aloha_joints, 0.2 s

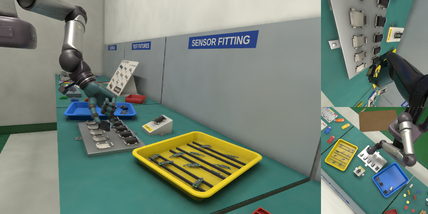R joints -46 95 -40 130 3 -44 4, 344 -166 884, -4 -79 -61, 87 28 -42, 21, tips 15 25 124, 15 77 125, 6 45 64, -10 42 57, -22 41 52. Torso joints 867. Base. Camera 208 -797 1096, 46 86 -23, 89 -46 7
[-0.803, 1.655, -0.706, 2.268, 0.054, -0.765, 0.065, 0.22, 0.015, 0.025, 0.124, 0.015, 0.077, 0.125, 0.006, 0.045, 0.064, -0.010, 0.042, 0.057, -0.022, 0.041, 0.052, 0.867, 0.000, 0.000, 0.000]

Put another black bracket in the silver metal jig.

[-0.866, 1.775, -0.624, 2.232, 0.488, -0.763, 0.152, 0.06, 0.016, 0.035, 0.121, 0.016, 0.066, 0.123, 0.006, 0.045, 0.063, -0.011, 0.043, 0.056, -0.022, 0.042, 0.051, 0.867, 0.000, 0.000, 0.000]
